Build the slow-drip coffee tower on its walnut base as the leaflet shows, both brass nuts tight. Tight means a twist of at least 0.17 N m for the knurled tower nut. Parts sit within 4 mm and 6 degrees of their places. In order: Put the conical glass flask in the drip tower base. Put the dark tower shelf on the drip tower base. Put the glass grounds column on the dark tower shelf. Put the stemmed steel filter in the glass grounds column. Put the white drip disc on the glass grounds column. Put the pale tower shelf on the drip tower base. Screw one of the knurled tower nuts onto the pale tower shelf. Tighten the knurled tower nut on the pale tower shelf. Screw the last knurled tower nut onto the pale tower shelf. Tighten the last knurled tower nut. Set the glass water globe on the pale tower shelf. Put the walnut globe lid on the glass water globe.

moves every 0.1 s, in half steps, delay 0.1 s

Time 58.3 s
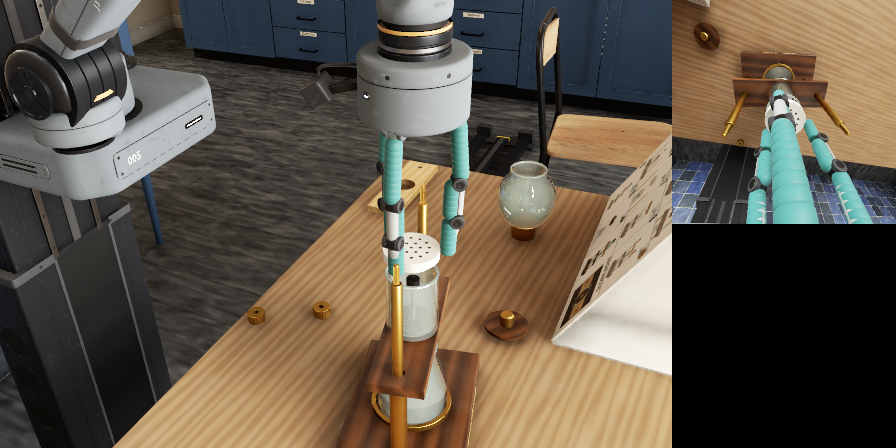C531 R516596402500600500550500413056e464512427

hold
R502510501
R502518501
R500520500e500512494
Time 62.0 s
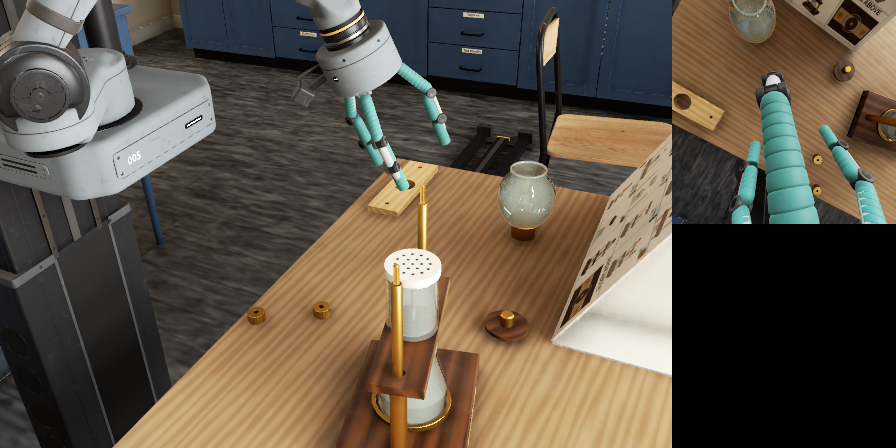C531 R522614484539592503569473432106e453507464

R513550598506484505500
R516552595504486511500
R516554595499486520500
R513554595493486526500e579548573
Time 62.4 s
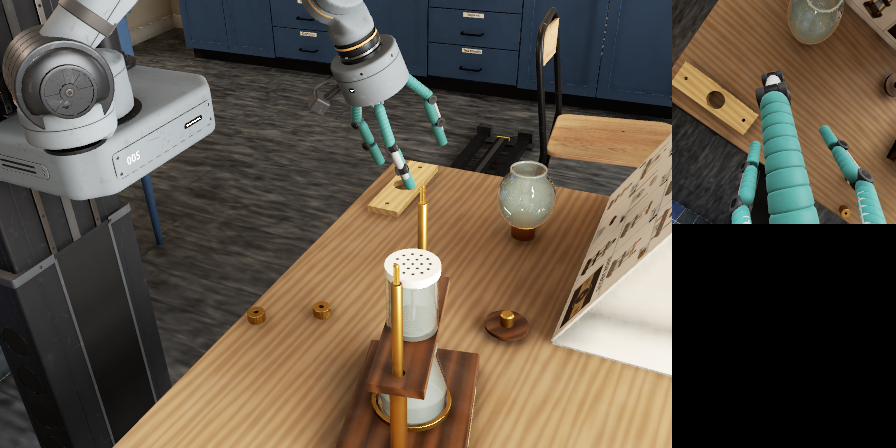C531 R525625505534594510577479439106e464515476

R510554596491486526500
R508552592491486526500
R510552587489490525500
R510550580489494522500
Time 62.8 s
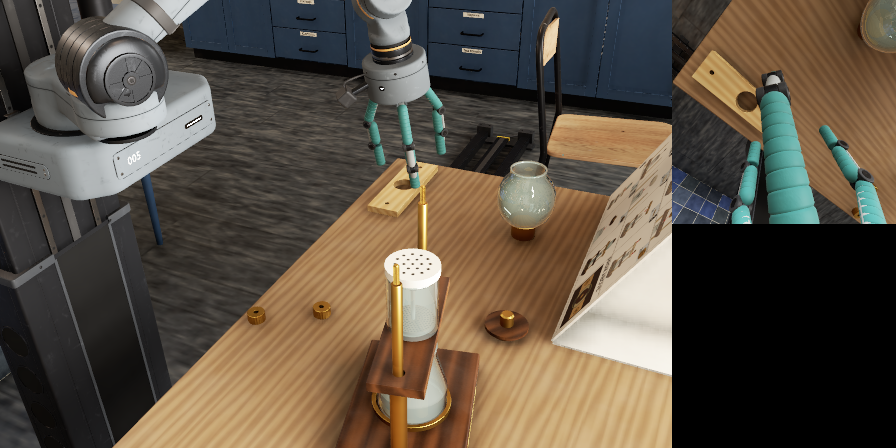C531 R527637526513599507586492449106e482527493

R507540556491498513500
R504528530495500506500
R501514508
hold
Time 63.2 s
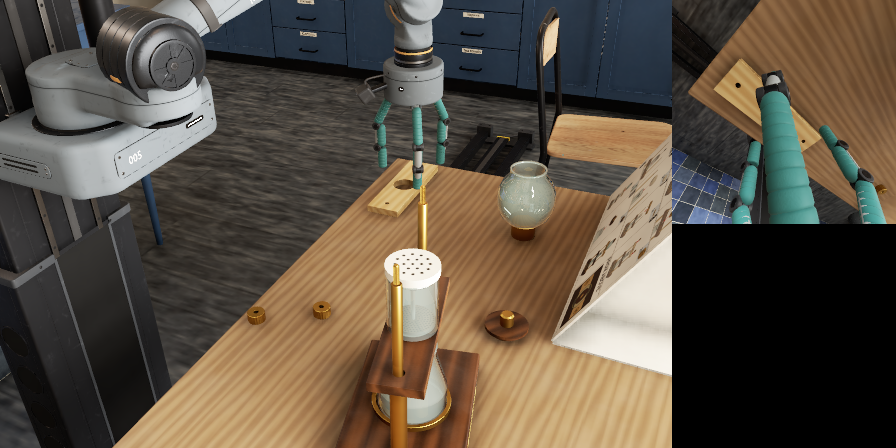C531 R529646539500600500587500451106e492538508

hold
hold
R499508502
R496516502
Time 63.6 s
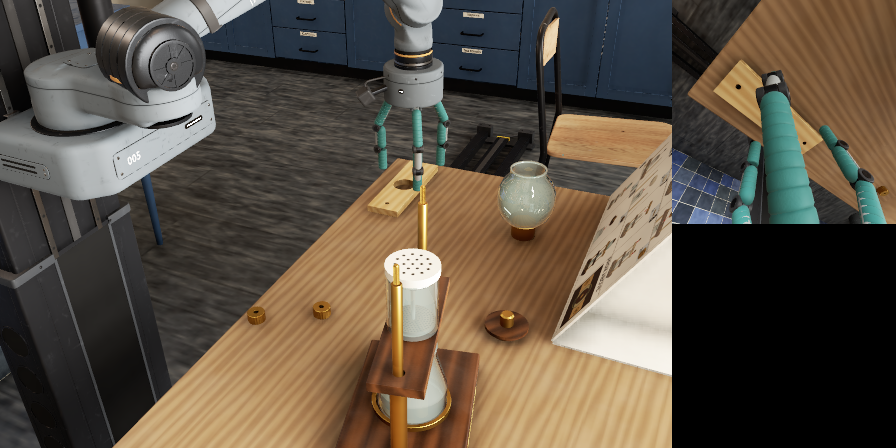C531 R529647539500600500587500451106e492538508

R495524503
R496530502500498500500
R499526502
R498518499
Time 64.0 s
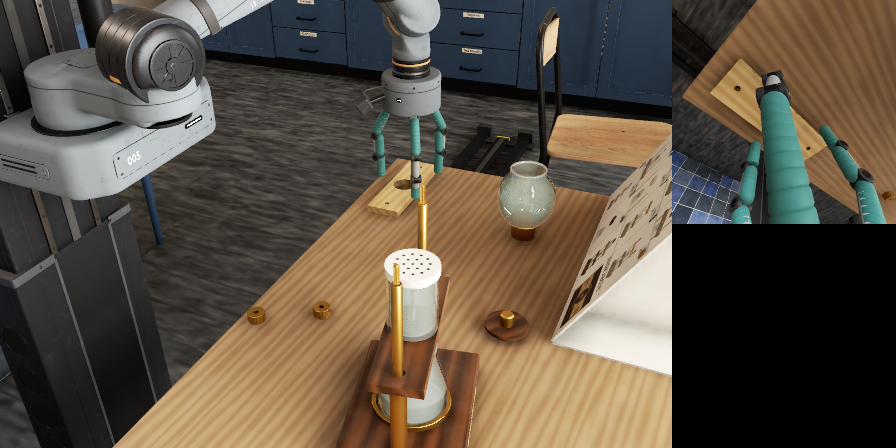C531 R528652539500600500588500452106e493541509

R500508500
hold
hold
R500500500500500500465
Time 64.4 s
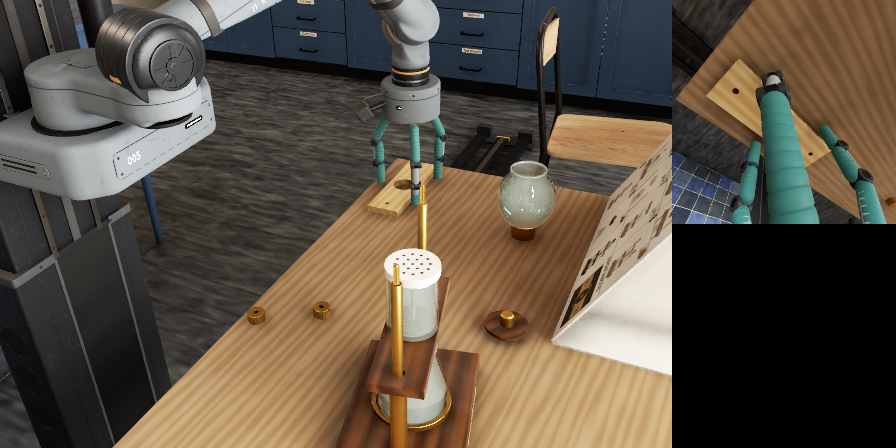C531 R528654539500600500588500452106e493543509

hold
hold
hold
hold
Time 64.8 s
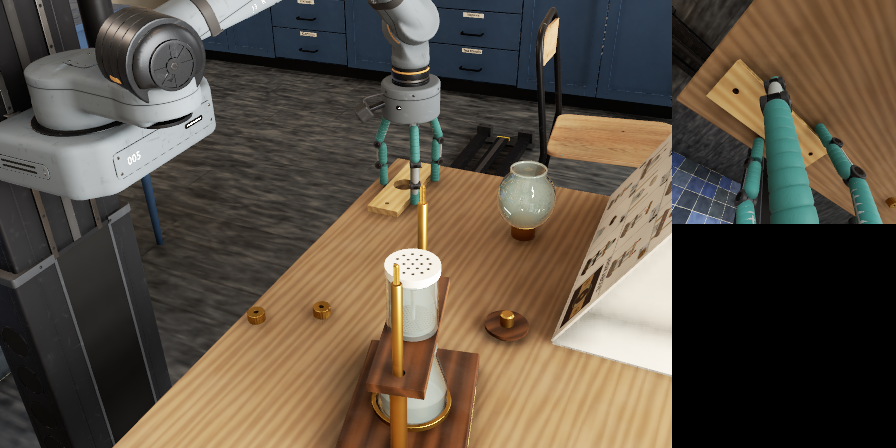C531 R528654539500600500588500452089e493543509

hold
hold
hold
hold
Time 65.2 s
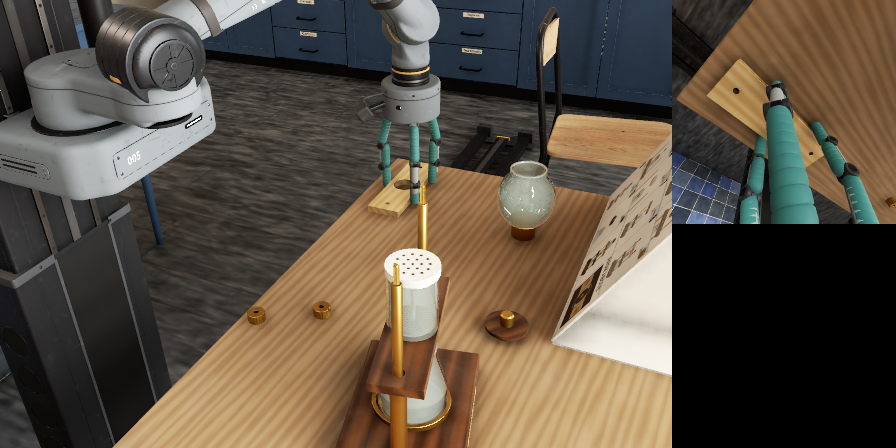C531 R528654539500600500588500452081e493543509

hold
hold
hold
R501486498
R500472494
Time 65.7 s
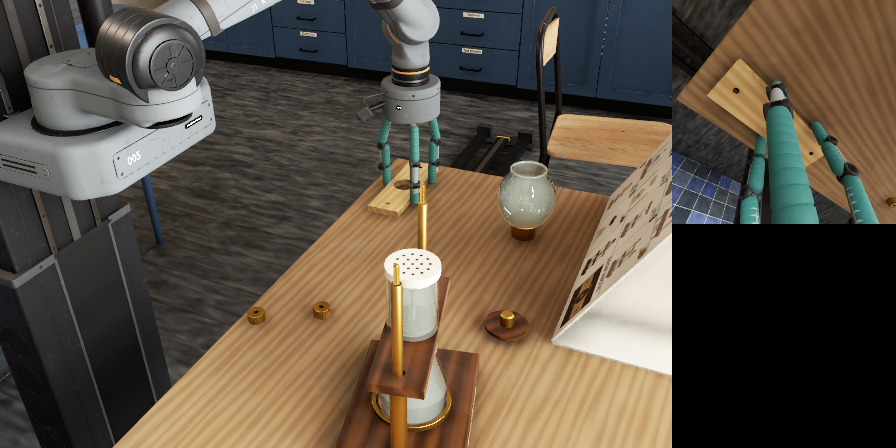C531 R528654539500600500588500452080e493543509

R494458474
R488450450500498500500
R484444426502496501500
R480444412500494503500
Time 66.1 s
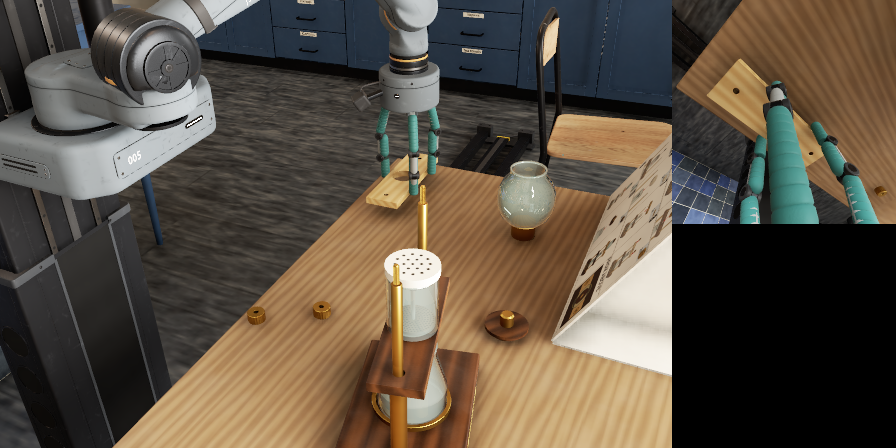C531 R526646534501600500588499453080e490535504

R479446405499494502500
R477448407499494502500
R477448404497494503500
R478448402497494503500
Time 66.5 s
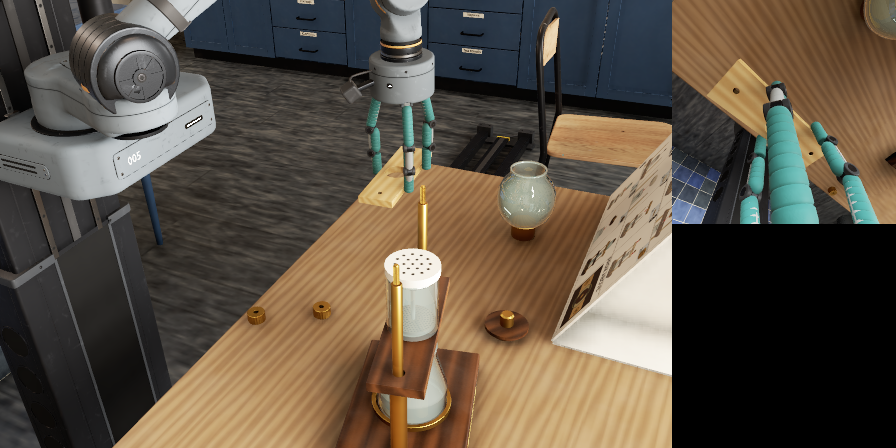C531 R522634514502600501590499457080e483522488

R475450403499496502500
R475452403500496503500e456466428
R475452403499494502500
R477452401499494502500
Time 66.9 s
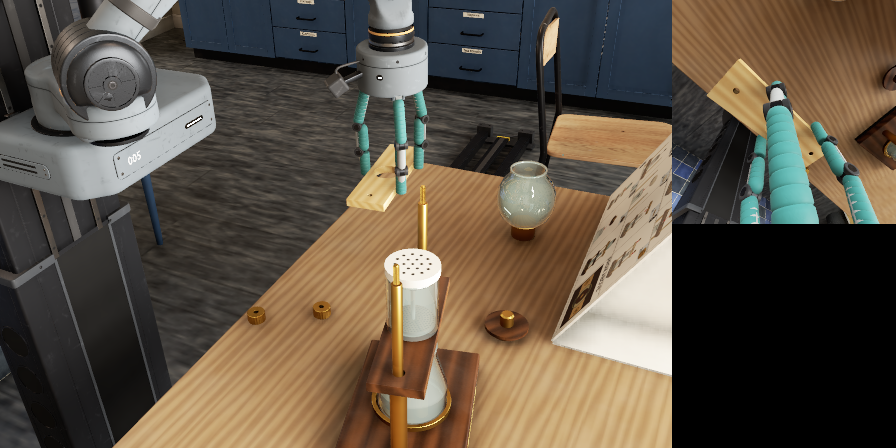C531 R517623493501600501592499460080e474513473

R477454401499494502500
R477454401499494502500
R475454403499496502500
R474454401499496502500
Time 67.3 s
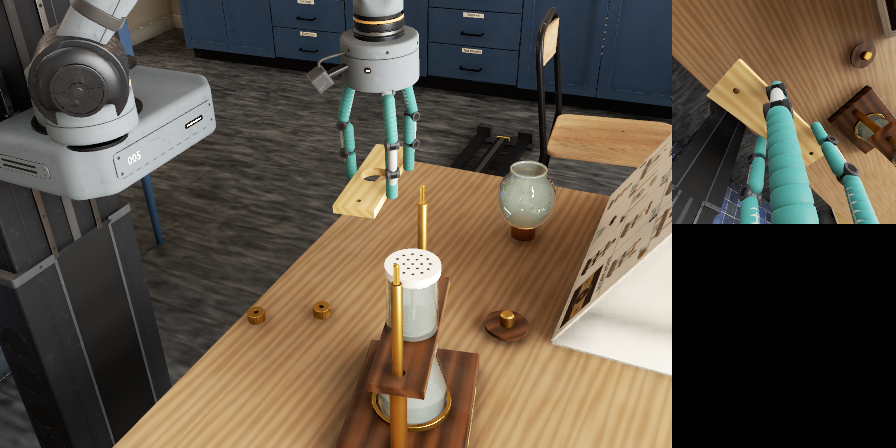C531 R512613472501600501594499465080e464506459

R477454401499494502500
R477454401499494502500
R480454401499496502500
R478452402499496502500
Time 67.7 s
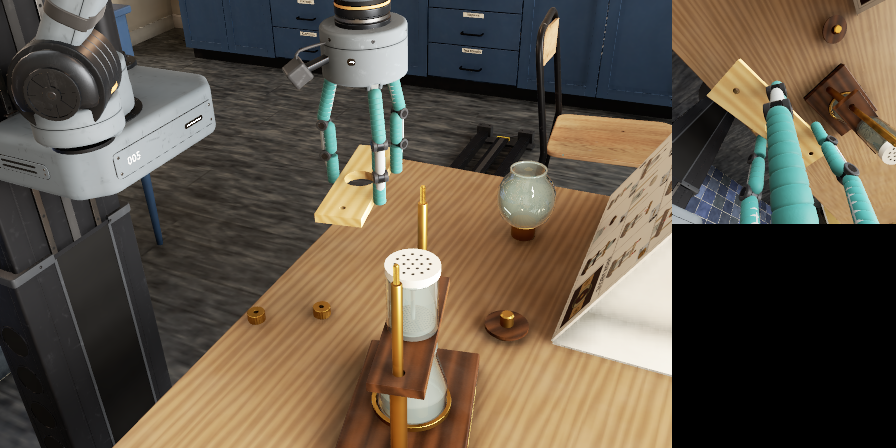C531 R506603450501600501595499469080e454501449

R480452401499494502500
R480452401499494502500
R480452401
R481454405
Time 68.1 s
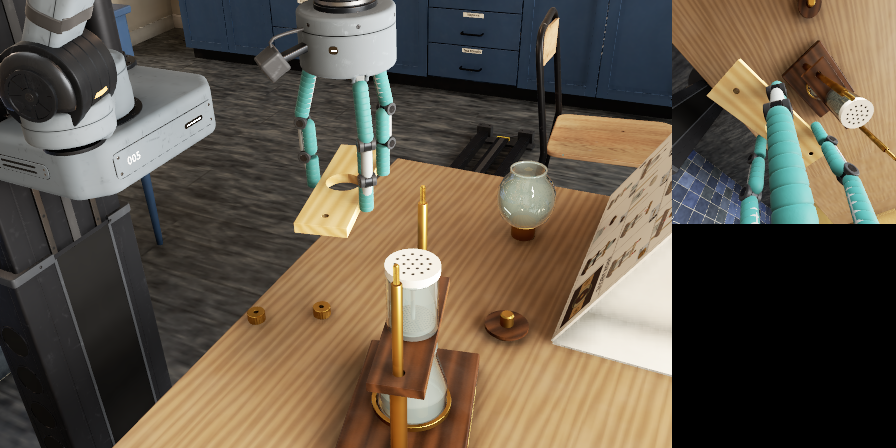C531 R502592429501600501596500473080e447499441

R483460412
R487470426
R492484451
R497498476
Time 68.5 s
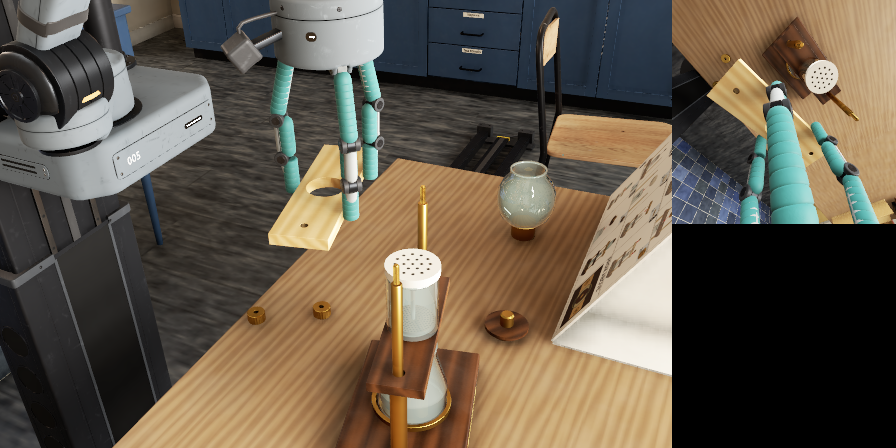C531 R498583410501600501596500474080e445500434

R499504492
hold
hold
hold
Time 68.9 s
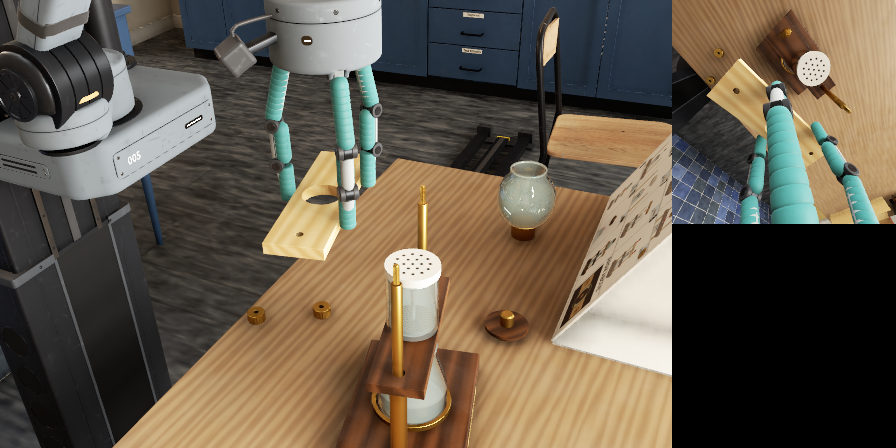C531 R497583406500600500596500473080e445500433

R513500498
R528500495
R549502489
R567504483
